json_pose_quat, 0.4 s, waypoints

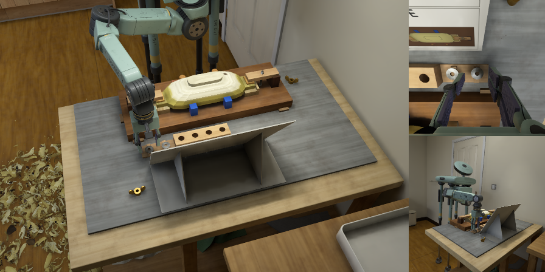R 675 -272 65, 0 0 -100, 0 -100 0, 50. Base. Camera 1520 -328 1120, -60 18 -78, 28 96 1
{"arm": {"position": [0.675, -0.272, 0.065], "rotation": [0.001, 1.000, 0.000, -0.002], "gripper": 0.050}, "base": [0.000, 0.000, 0.000]}

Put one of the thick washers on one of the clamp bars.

{"arm": {"position": [0.675, -0.273, 0.044], "rotation": [0.000, 1.000, -0.001, 0.003]}}
